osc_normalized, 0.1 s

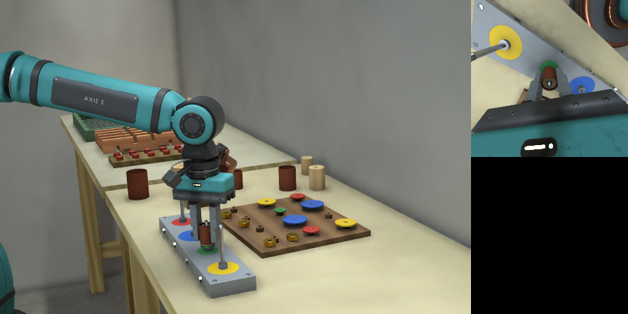R 502 -201 60, 0 0 -100, -81 59 0, 27. Camera 338 -1430 517, 18 95 -24, 98 -19 -5

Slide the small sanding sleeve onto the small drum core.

[0.000, 0.000, 0.000, 0.000, 0.000, 0.000, 0.26]
